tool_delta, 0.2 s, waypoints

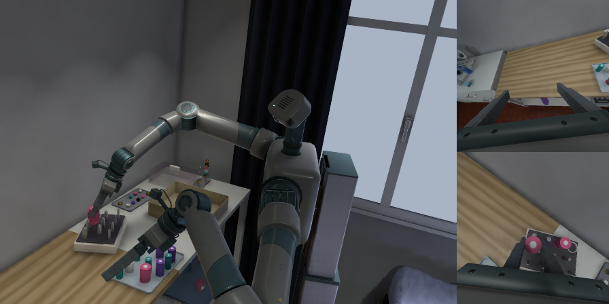R -453 879 1455, -43 90 -6, -14 0 99, 39. L -211 689 891, -68 73 -2, 21 22 95, 128. Base. Camera 1059, 4 36 93, 99 -10 0

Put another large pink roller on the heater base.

R532506520499501500461 L500500500500500500500 B500500500
